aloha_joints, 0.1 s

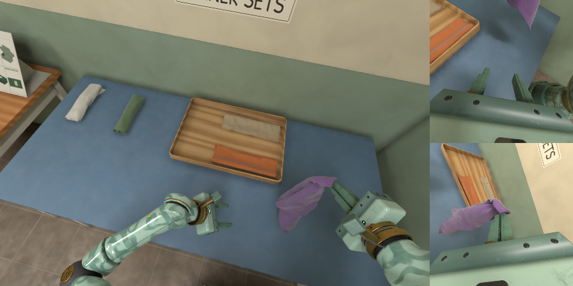R joints 98 26 -56 138 103 -137 53, 450 -55 419, 83 28 -49, 54 -16 82, 3. L joints 21 55 -18 135 99 -79 2, 401 166 153, 28 -66 -70, -93 -37 -1, 50. Torso joints 288. Base. Camera 215 200 874, 53 8 -85, 22 -97 5
[0.362, 0.966, -0.317, 2.352, 1.722, -1.378, 0.041, 0.45, 1.713, 0.458, -0.970, 2.400, 1.790, -2.390, 0.934, 0.02, 0.288, 0.000, 0.000, 0.000]

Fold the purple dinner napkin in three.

[0.383, 0.954, -0.336, 2.372, 1.679, -1.385, 0.114, 0.45, 1.714, 0.465, -0.985, 2.377, 1.755, -2.372, 1.045, 0.04, 0.288, 0.000, 0.000, 0.000]
